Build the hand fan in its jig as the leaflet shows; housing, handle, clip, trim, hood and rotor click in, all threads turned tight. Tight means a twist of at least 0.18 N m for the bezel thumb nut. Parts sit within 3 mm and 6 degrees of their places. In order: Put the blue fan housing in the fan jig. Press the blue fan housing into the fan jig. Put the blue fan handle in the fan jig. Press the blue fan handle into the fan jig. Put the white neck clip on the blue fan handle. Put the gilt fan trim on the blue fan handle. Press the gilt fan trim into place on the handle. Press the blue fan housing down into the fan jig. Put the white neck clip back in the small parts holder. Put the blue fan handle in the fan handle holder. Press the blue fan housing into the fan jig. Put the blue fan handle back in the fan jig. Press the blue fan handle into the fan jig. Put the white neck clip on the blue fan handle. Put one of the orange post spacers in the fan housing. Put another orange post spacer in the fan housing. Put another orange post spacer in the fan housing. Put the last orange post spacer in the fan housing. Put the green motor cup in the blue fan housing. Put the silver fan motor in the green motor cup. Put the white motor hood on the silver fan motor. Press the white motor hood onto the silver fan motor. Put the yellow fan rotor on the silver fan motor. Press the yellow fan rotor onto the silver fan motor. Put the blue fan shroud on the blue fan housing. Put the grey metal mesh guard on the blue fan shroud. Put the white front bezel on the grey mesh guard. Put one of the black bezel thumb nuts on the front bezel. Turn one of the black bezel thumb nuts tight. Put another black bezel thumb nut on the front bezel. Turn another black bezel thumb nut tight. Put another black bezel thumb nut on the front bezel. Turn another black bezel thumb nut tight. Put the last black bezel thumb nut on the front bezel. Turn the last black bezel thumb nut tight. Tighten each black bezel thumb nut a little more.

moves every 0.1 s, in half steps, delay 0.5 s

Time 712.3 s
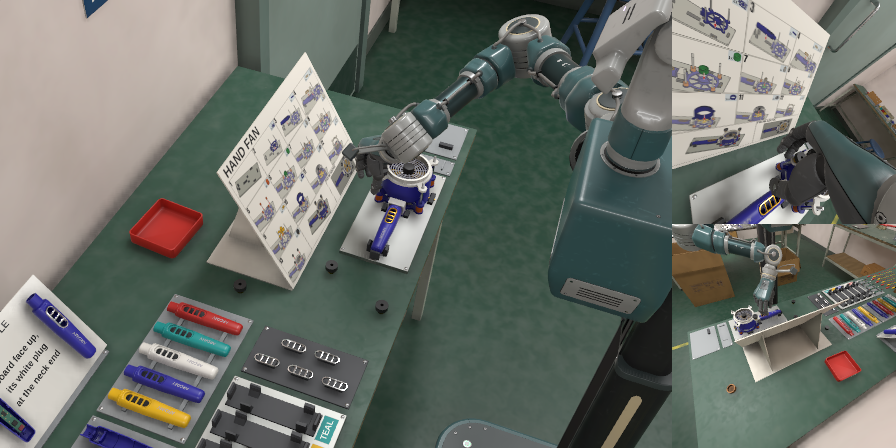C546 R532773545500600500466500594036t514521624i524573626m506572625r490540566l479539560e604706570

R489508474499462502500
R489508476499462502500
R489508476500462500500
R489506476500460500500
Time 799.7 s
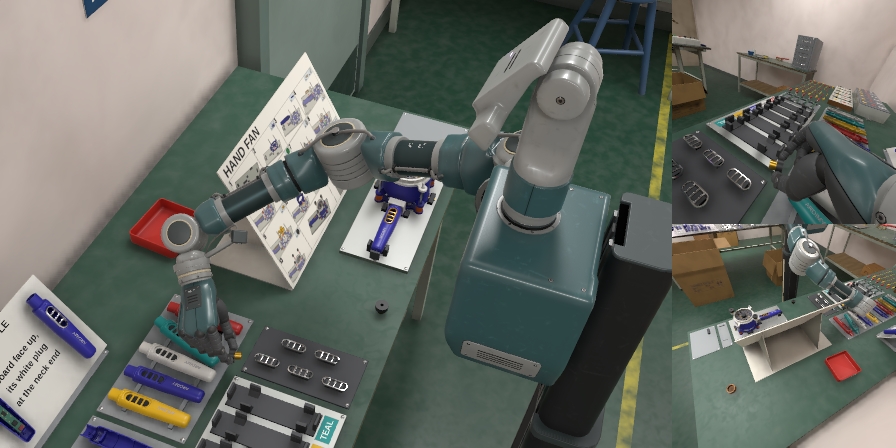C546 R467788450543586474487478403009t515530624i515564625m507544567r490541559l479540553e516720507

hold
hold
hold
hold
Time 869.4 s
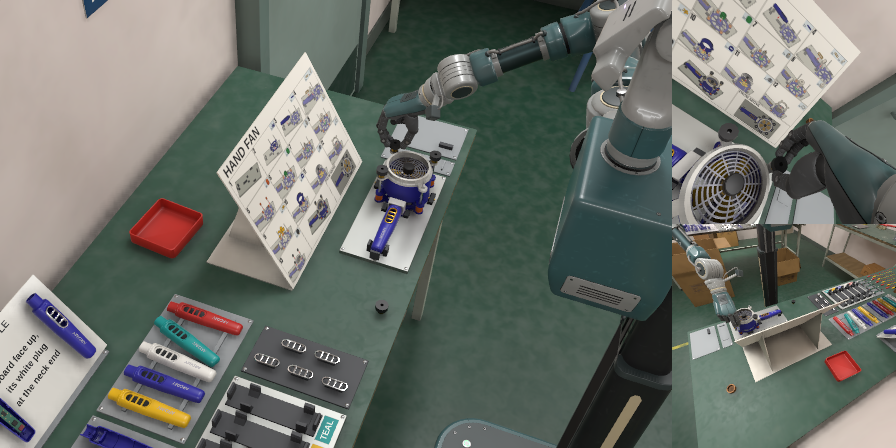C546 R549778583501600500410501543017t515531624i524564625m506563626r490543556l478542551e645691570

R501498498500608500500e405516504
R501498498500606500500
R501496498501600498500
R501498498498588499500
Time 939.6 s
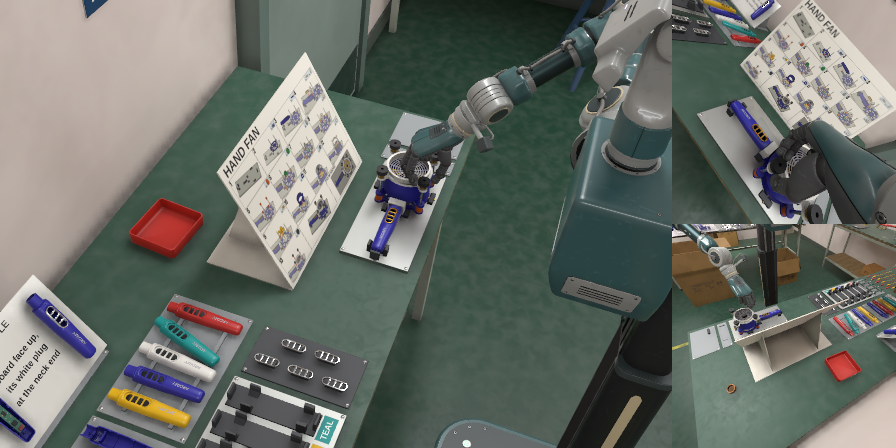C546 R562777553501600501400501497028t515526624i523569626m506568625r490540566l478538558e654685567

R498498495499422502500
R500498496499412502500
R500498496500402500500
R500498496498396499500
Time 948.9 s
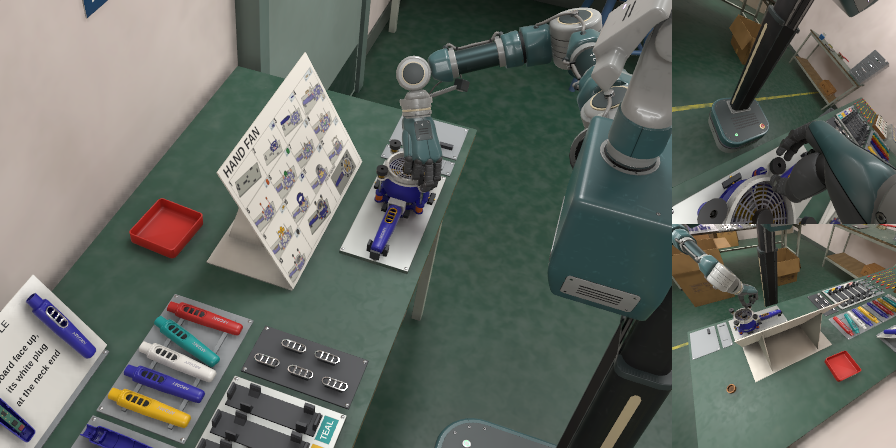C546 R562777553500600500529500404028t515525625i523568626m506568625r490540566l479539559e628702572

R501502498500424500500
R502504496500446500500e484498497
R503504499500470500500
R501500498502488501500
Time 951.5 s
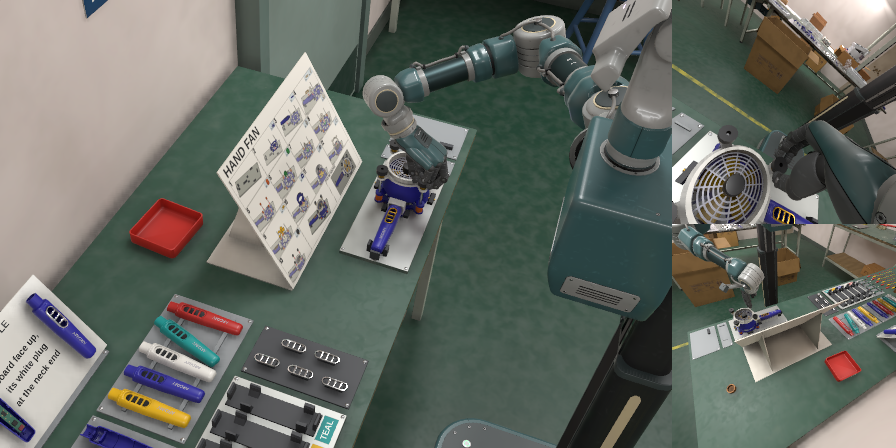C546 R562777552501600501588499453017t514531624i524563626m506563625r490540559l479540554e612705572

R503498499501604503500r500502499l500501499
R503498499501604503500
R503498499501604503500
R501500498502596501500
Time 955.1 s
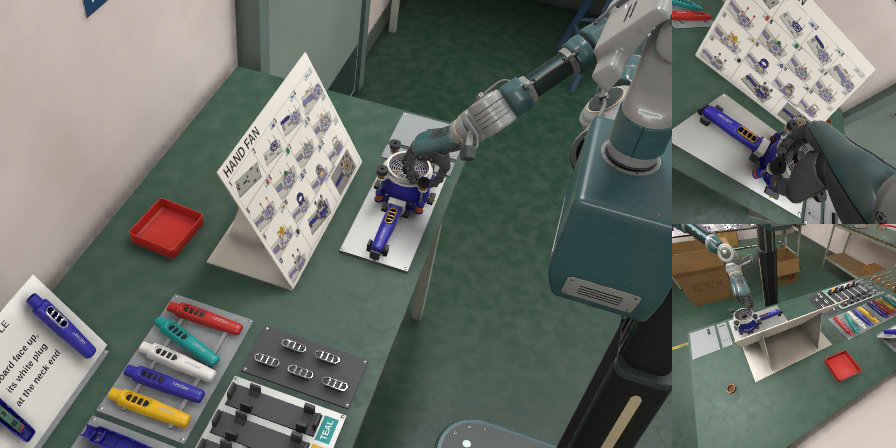C546 R562777553501600500407501536029t515525625i524569626m506568625r490540563l479539557e653688568

R500500500500452500500
R499500497500452500500
R500500496500452500500
R500498496500452500500
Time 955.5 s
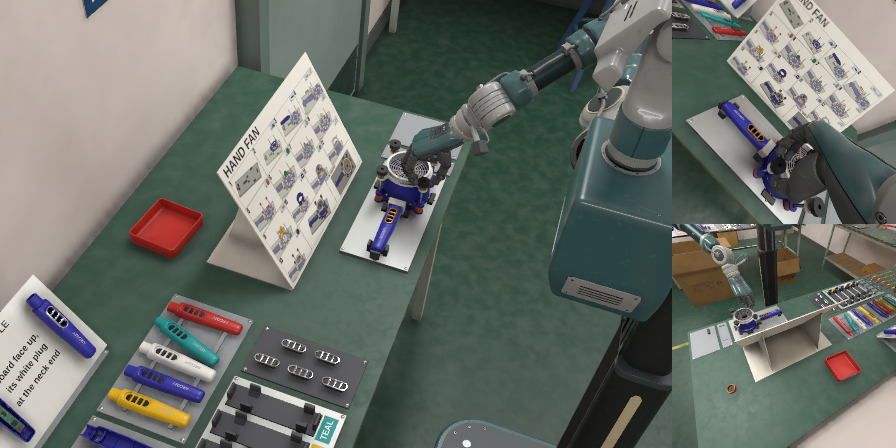C546 R562777553501600500400501510029t515525625i524568625m506568625r490541565l478539559e654685567

R500498496500442500500
R500498496498428499500
R500498496498416499500
R500498496500404500500
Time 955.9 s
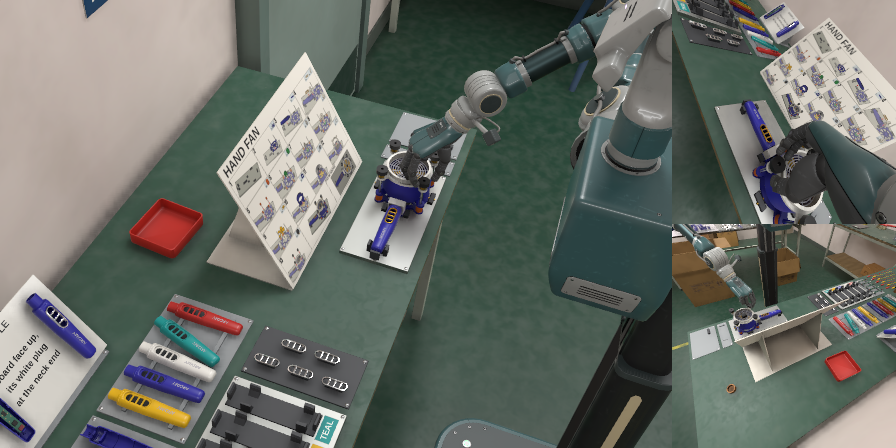C546 R562777553501600501403501476029t515525625i524568625m506568625r490541566l478539559e653685567

R500500496500394500500
R499500497498390499500
R499500497498392499500
R501498498501398498500
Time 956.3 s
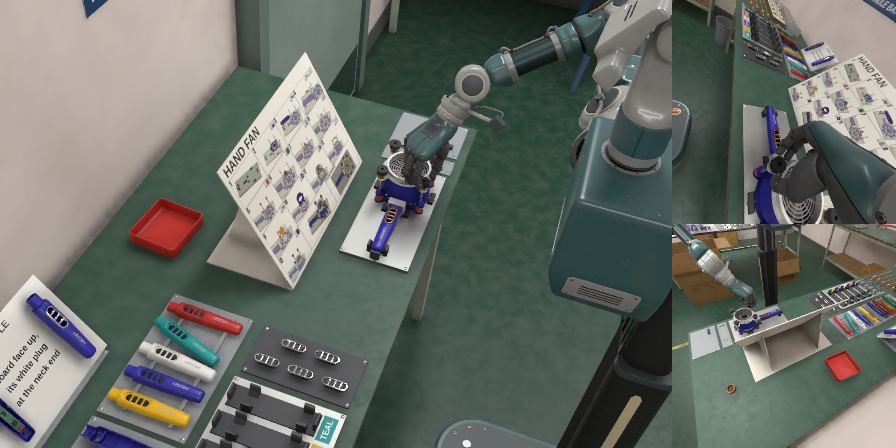C546 R562777553502600501421502439029t515525625i524568625m506568625r490541566l478539559e650689569

R501498498503410499500
R501502498503432499500e446518499
R501506498501454498500
R501502498501478498500
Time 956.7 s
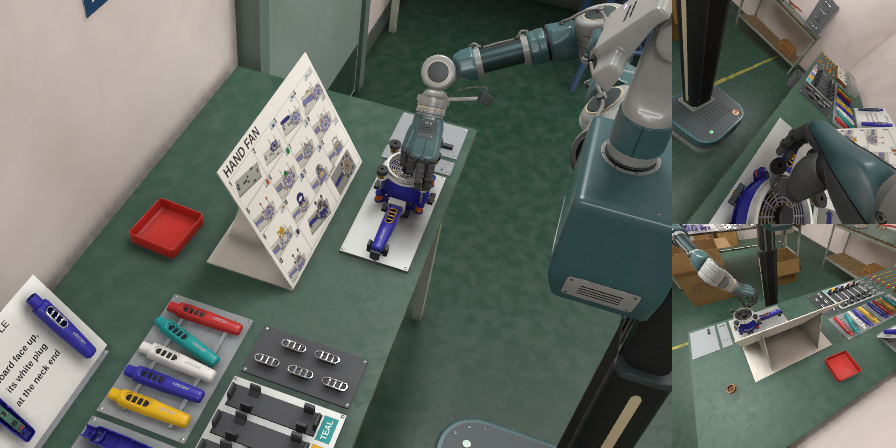C546 R562777553501600500481501402029t515525625i524568625m506568625r490541566l478539559e637700571

hold
hold
hold
R501500498
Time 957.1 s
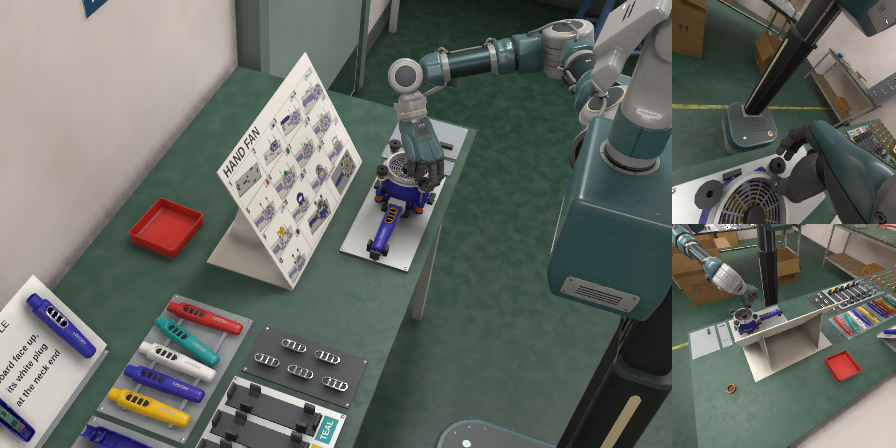C546 R562777553501600500543500410029t515525625i524568625m506568625r490541566l478539559e624707572

Rt500501500i500499500
Rt500506500i500495500m500495500
hold
Rt500505500i500495500m500495500
Rt500500499i500499500m500498500
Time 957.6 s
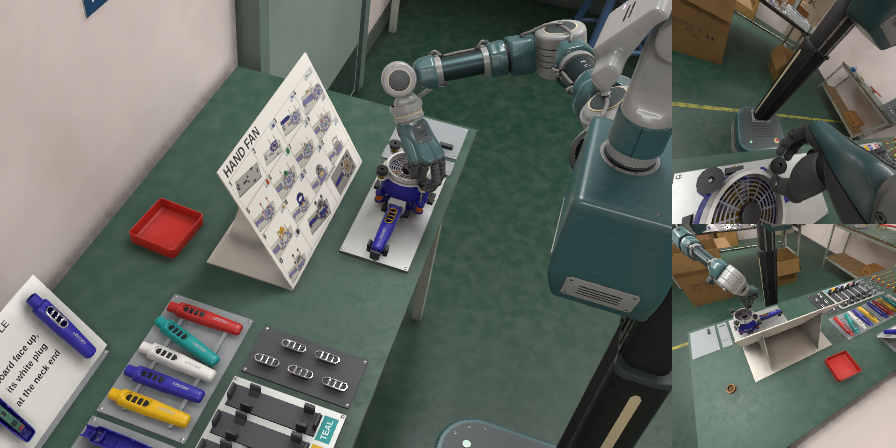C546 R562777553501600500551500414029t515525625i524568625m506568625r490541566l478539559e622708572

Rt501506498i499497499m500498499r500500499
Rt501512497i499494498m500496498r500500497l501500498
Rt502516496i499493498m499494498
Rt502514496i499493498m499494498r500500497l501501497
R502498496500508500500t502514496i498492498m500493498r500500497
R502498496502520501500l501500498
R503498497502542501500r500500497l500500498
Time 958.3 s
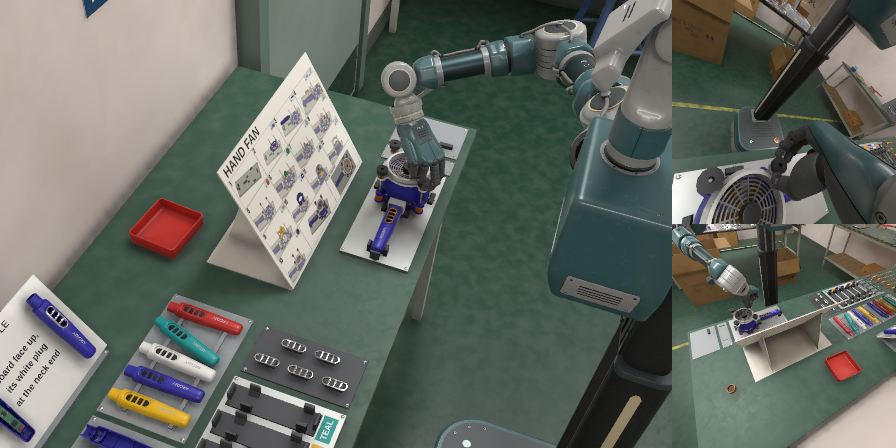C546 R562777553501600500551500414020t515530624i524564626m506564625r490541565l478539559e622708572

R502498496501564503500
R501500498499576502500t504514496r500501497l500500498
R501498498499580502500
R499498497500568500500t507515496i499495499m499492497r500501498l500501498
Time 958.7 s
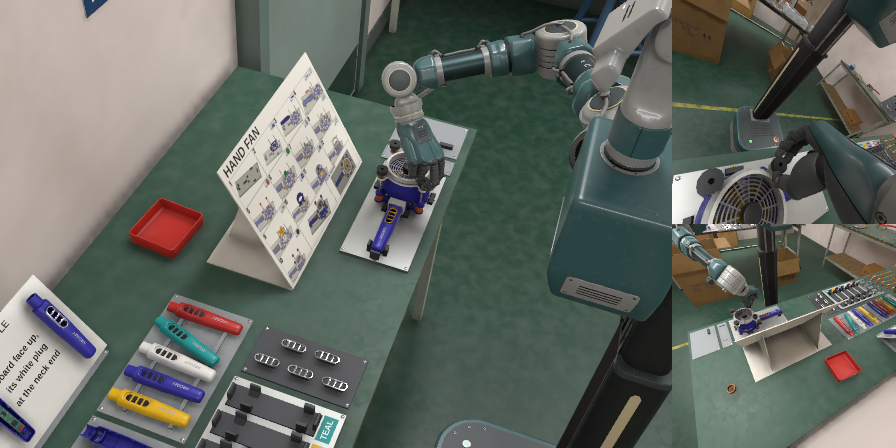C546 R562777553501600500548500412018t514531624i524564625m506563625r490541562l479540556e622708572

R499498497502550501500
R496498498501530503500m499491496r499501498l500501498
hold
hold
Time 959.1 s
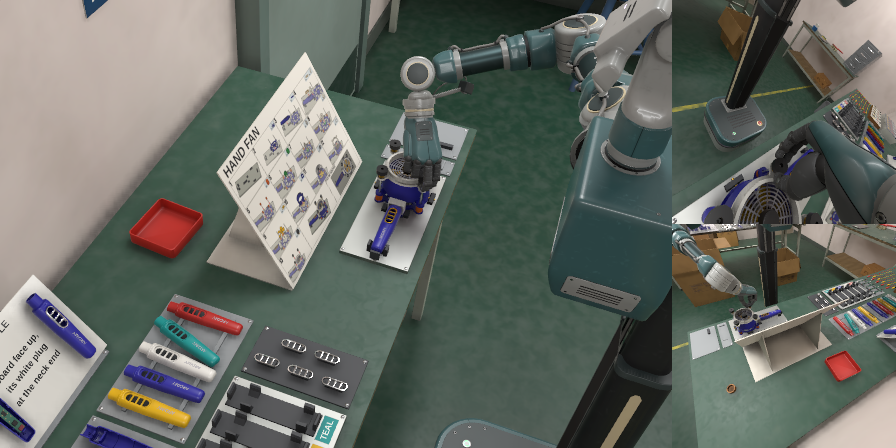C546 R562777553501600500505500400018t512531624i524562625m507564626r490541559l479540554e631704572

R496500498500500500500t507514496i499496498r500501499
Rt503507498i500498499m499496498
Rt499500500i500500501m500500501r500500501
R498498499t500499500i500501500m500501500r500499501
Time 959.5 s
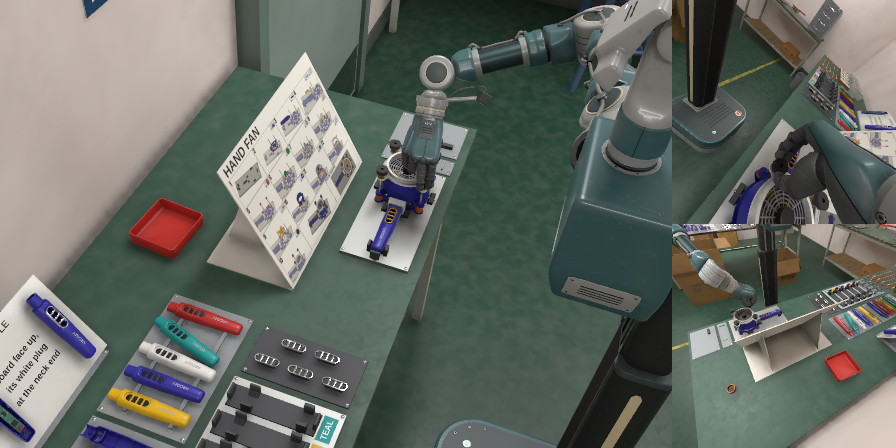C546 R562777553501600500474501404017t512531624i524562625m507565625r490542556l478541552e639699571

Rt500498500i499501500m500502500
Rt500498500i499502500m500503500
Rt500497500i499503500m500504500
Rt500497500i499503500m500502500
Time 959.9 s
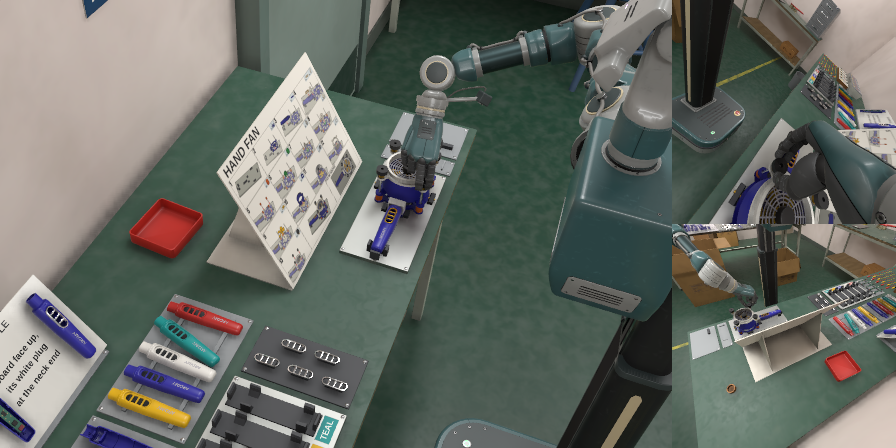C546 R562777553501600500473501404018t513530624i524562625m506565625r490543556l478541551e639699571

Ri500502499
hold
Rl500500501
Rt501500500i500501500r500499504l500499503
Rt502500500m500499500
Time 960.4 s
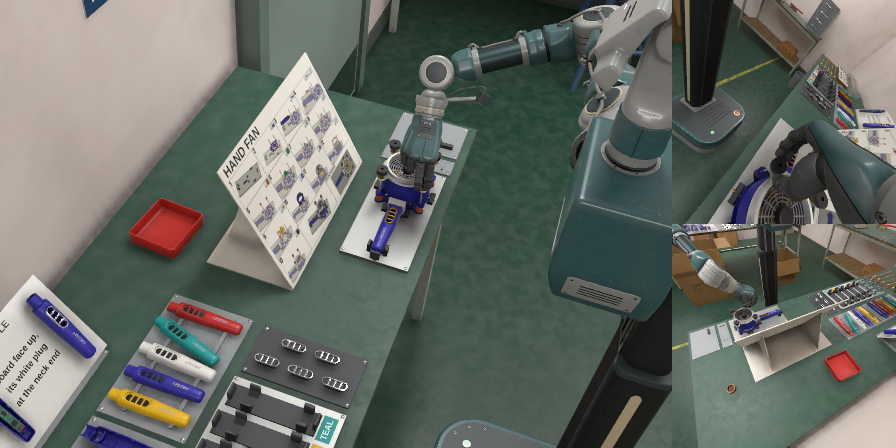C546 R562777553501600500473501404025t512527624i524566626m507568626r490542557l478541551e639699571

R502500496r500499507l501498505
R502504496t502500500l500500503
Rr500500504l500500503
Rr500500502
Rl501500502
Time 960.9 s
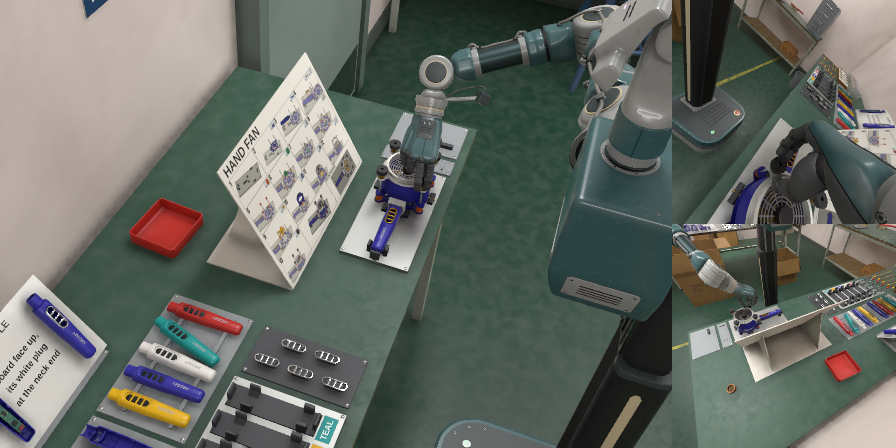C546 R562777553501600500473501404028t512525624i524568625m507569626r490541558l478541552e639699571

Rr500500501
hold
Rl500499501
hold
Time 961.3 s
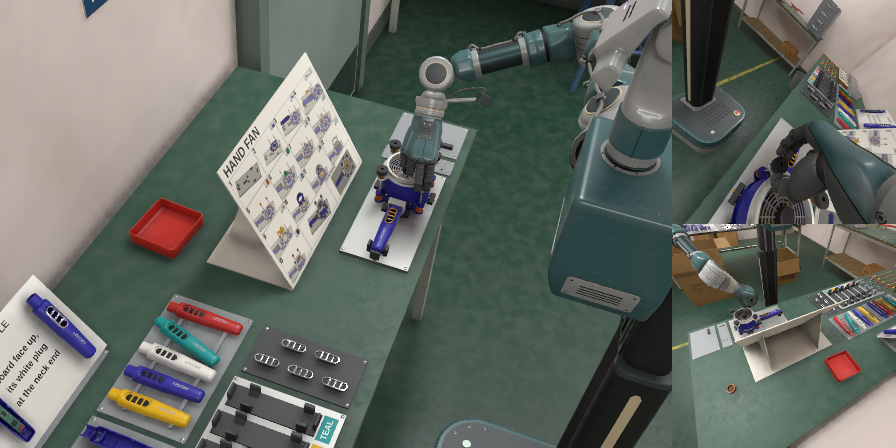C546 R562778553501600500473501404028t515526624i524568625m507568626r490540564l478540557e639699571

Rt501499500
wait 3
R502502496
hold
Rt501500501
hold
hold
Rt500504500i500497500m500496500
R501502498t500507500i500496501m500494500
Ri500496500
Rt500507500i500495500m500499500
Rt500503499i500498499m500498499
Rt501511497i499495499m499494498r500500499l501500499
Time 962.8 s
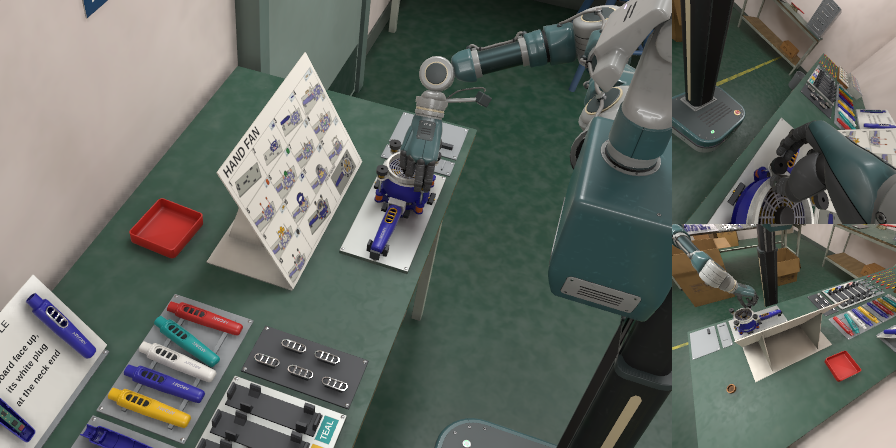C546 R562778553501600501473501404028t515525625i524568625m507568626r490540566l478539559e639699571

Rt502519494i498491497m499490496r500500497l501500497
Rt502523492i498488496m499488495
Rr500500497l501500497
Rr500500497l501501497
hold
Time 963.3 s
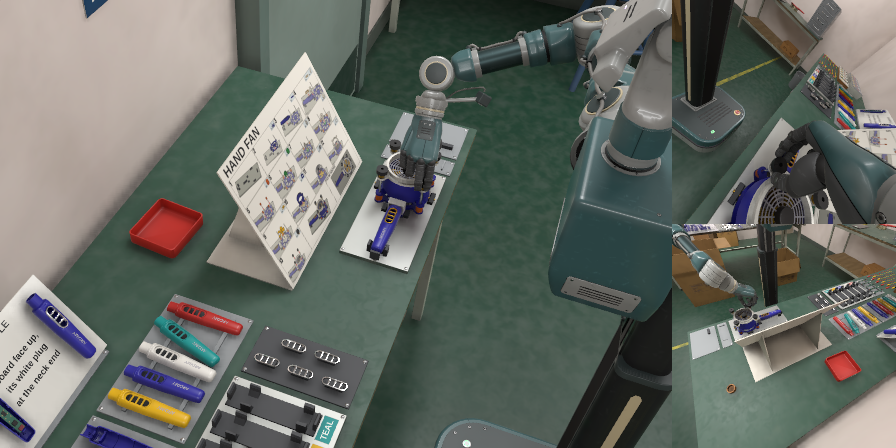C546 R562778553501600501473501404020t515529625i524564626m507565626r490540566l478539559e639700571

Rr500500497l500500498
R502500496500504500500l500500498
R502500496500516500500r500501497
R502500496500530500500
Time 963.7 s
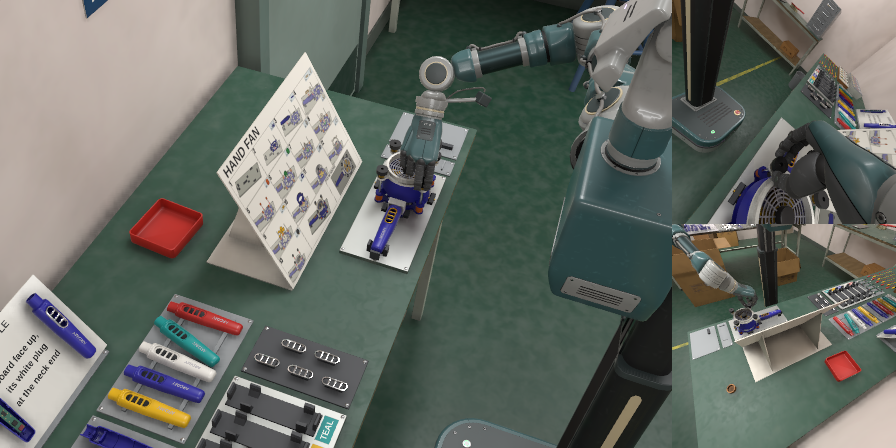C546 R562778553501600500473501404017t515531624i524563625m506562625r490540562l479539556e639700571

R501500498502544501500l500501499
R499500497502554501500t505522492r499501498
R501500498501560503500
R501500498499562502500
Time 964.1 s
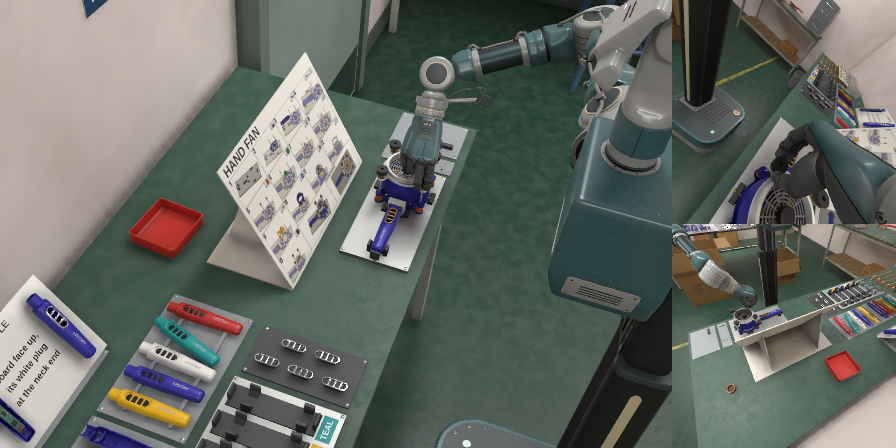C546 R562778553501600501471501404017t514531624i524563625m506562625r490540559l479540553e639699571

R501500498500562500500t509521493r500502499l500501499
R500500500502560501500
R500500500502558501500t512521493
R500500500502556501500
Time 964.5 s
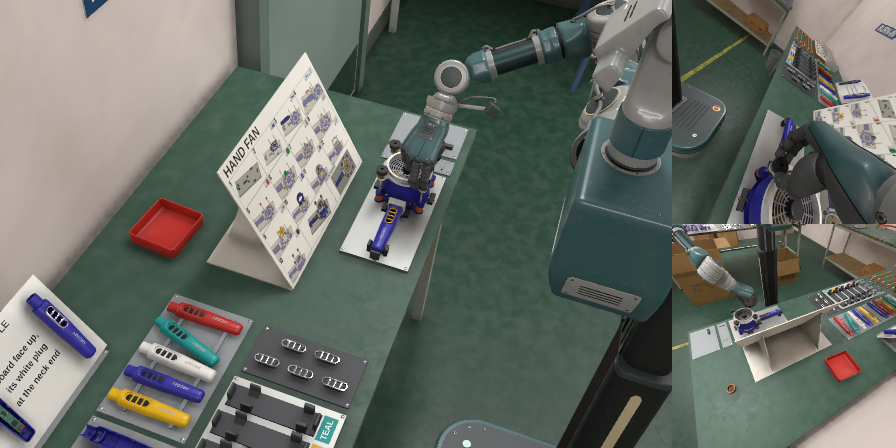C546 R562778553501600501442502418016t511532624i524563625m506562625r490541557l479541552e644695570

R501500498500554500500t513521493
R501500498500550500500
R502500496500546500500t515521493i497489497
R502500494500542500500
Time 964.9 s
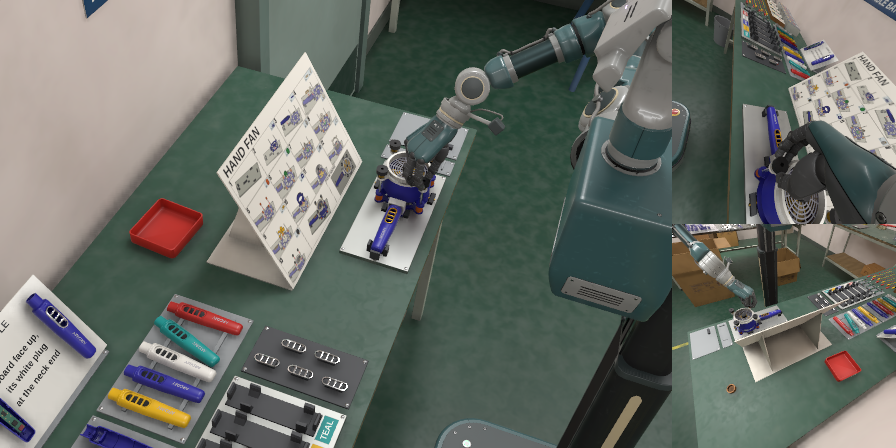C546 R562778553501600501414501450015t509532624i524562625m506563625r490543556l478542551e650688569

R502498496500534500500
R502498496502520501500t517521493i497488496
hold
hold
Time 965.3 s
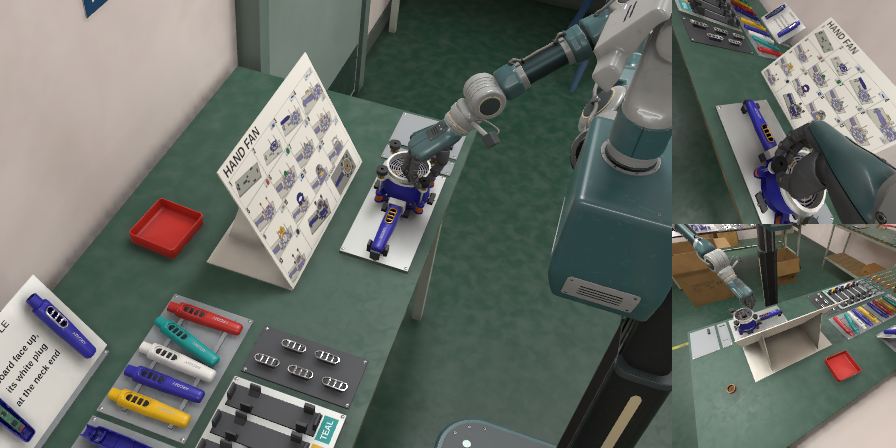C546 R562778553501600501401501483014t508533623i525562625m506561625r490543556l478542551e653685568

Rt516519494m500491497
Rt508508498i498495498m500496498
Rt500499500i500501500m499500500
R501500498m500501500
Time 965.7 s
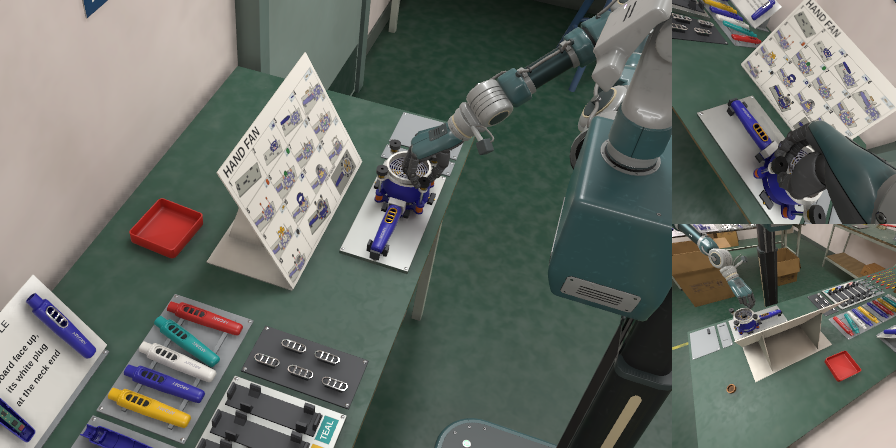C546 R562778553501600501400501501013t507534623i525562625m506561625r490543556l478542551e653685567

Rt501498500i500502500m500501500
Rt502498500i500502500m500502500
Rt502496500i500504500m500504500
Rt506493501i499506500m500507500r500498504l500499504
Rt507494501i499504500m500508501r500499503l500499503
Rt506497501i499501500m501508501r500498507l501498506
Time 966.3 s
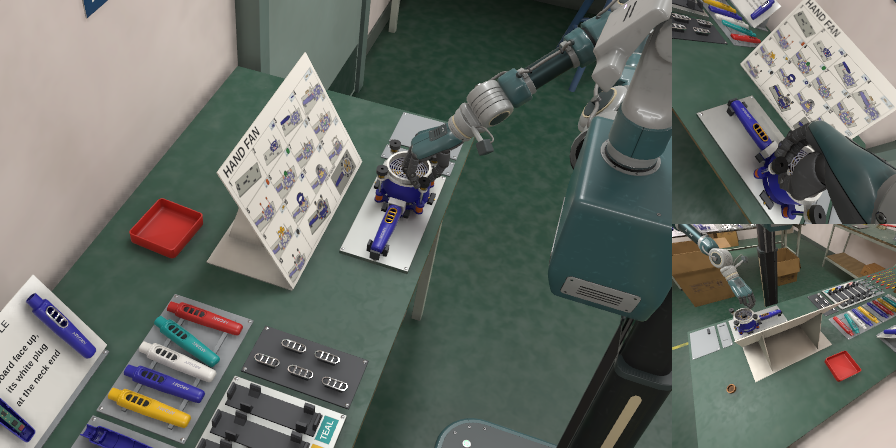C546 R562778553501600501400501502016t505532623i525563625m505563625r490543556l478542551e653685567

Rt504500500m501506501r500499504l500500503
Rr500500504l500500503
Rm500503501r500500502l500500502
Rr500500502
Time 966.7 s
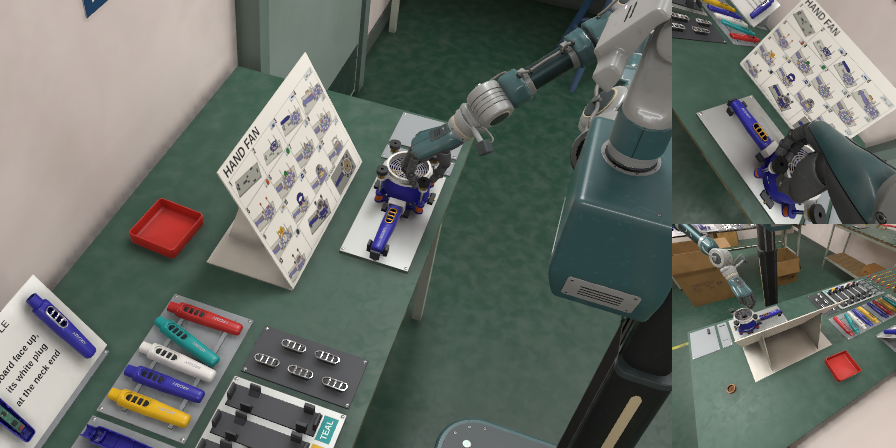C546 R562778553501600501400501502024t508528623i525568625m506565624r490543557l478541552e653685567

hold
Rt501499500m500504501r500499502l501499502
R499480497498498499500t501504499i499498499m500499500r500499501l501499501
R497452497498494499500t501511498i499495499m500496499r500500498l501500498
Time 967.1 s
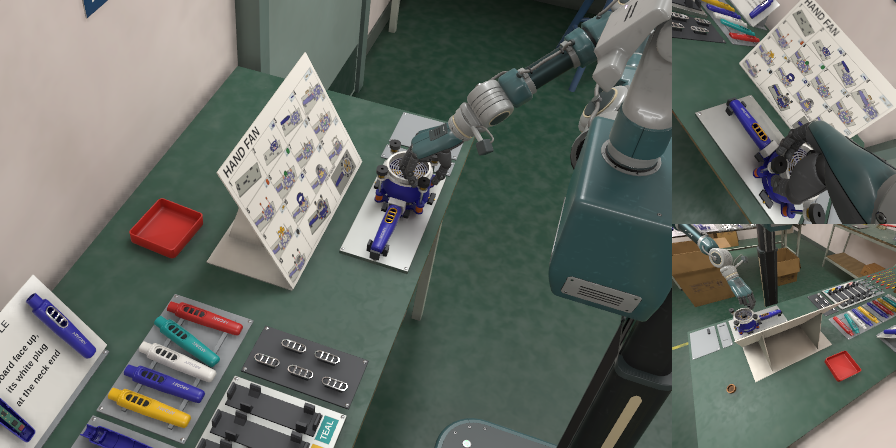C546 R562778553501600501400501502030t514525624i524569625m507571625r490541563l478540557e653685567

R494444500500482500500t502518496i499491498m500491498r500500497e516478492
R491456501500470500500t500495501i500503501m500499501r500500499l500500499e509492495
R488478503500464500500r500500502l500500502
R484492502500460500500l500500502
R485500500500460500500r500500502l500500502
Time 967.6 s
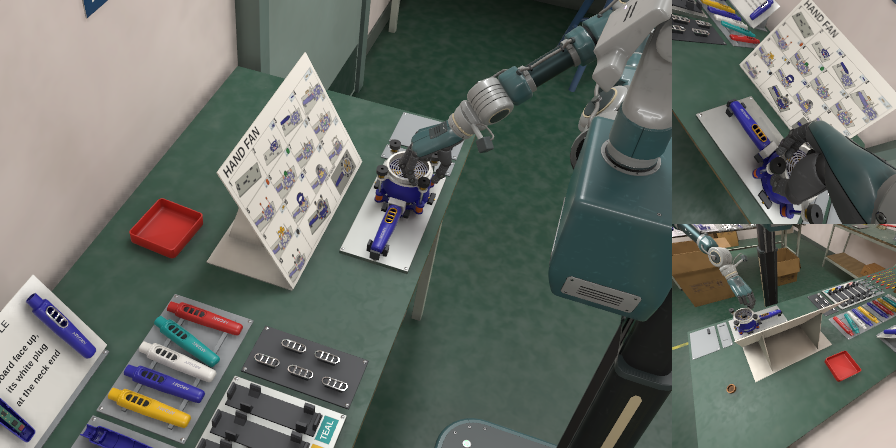C546 R562775553501600500400501501028t515527623i524568625m506572625r490540566l479539559e654684567

R485500500500460500500
R484500502500460500500
R484500502500460500500
R486500503500460500500
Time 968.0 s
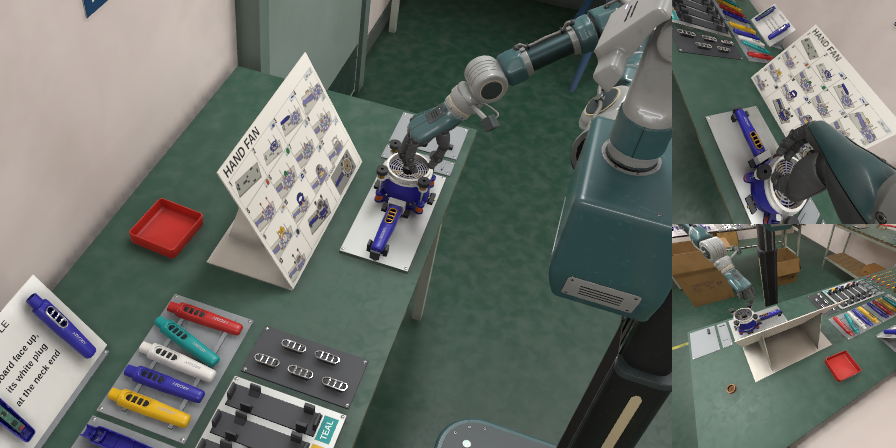C546 R560768554501600501402501481027t515527624i523568625m506569625r490540565l479539558e655682566

R486500503500460500500
R486500503500460500500
R486500503500460500500
R486502503500462500500
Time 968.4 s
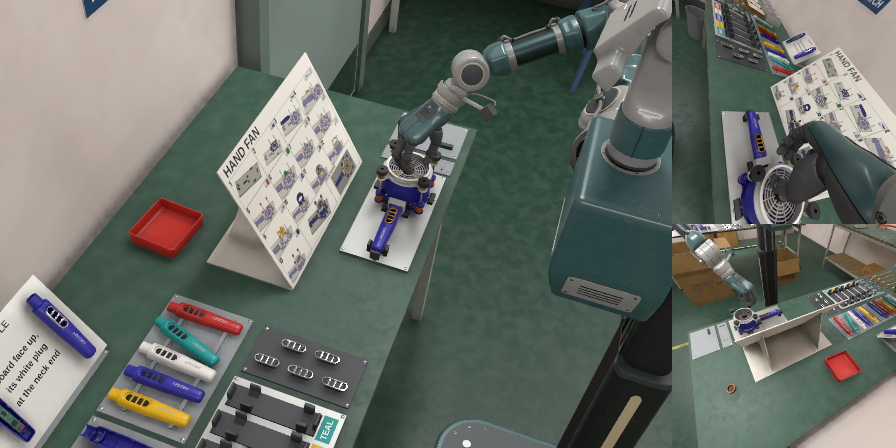C546 R556768555501600501411501454030t515525624i523569626m506569625r490540566l479539560e651687568

R486502503500462500500
R486500503500460500500
R486500503500460500500
R486500503500462500500
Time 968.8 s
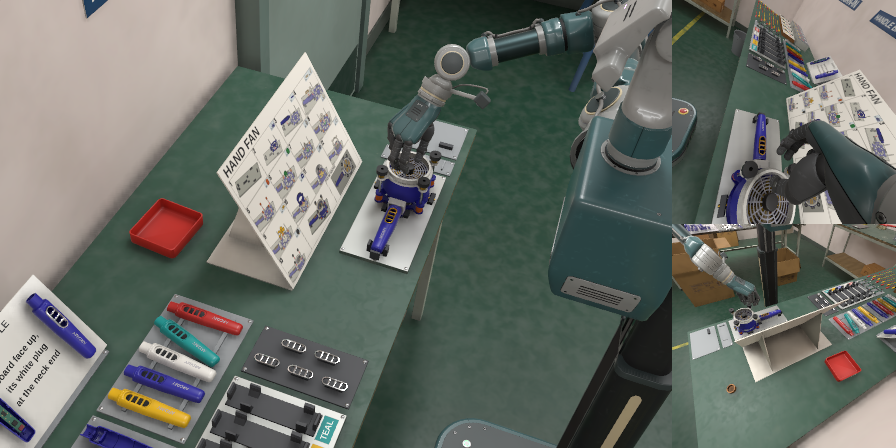C546 R553768556501600500428501431030t515525624i523569626m506569625r490540566l479539560e645693570

R486500503500462500500
R486500503502462501500
R486502503502460501500
R486500503500460500500
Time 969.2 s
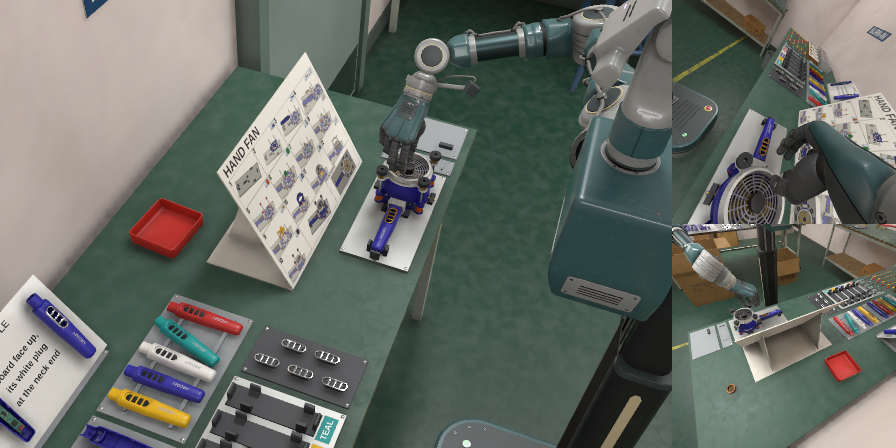C546 R550769557501600500450500413030t515525624i523569626m506570625r490540566l479539560e638699571

R486500503501462498500
R486500503501462498500
R488502503500462500500e448510495
R486500503500460500500
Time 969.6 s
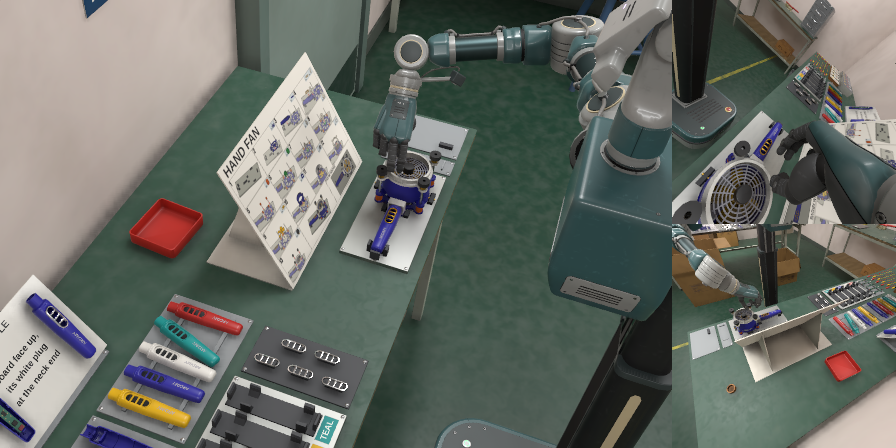C546 R547769558500600500476500403030t515525624i523569626m506570625r490540566l479539560e629705572

R486500503502460501500
R487502501502464501500
R488504502500468500500
R493508501501476498500
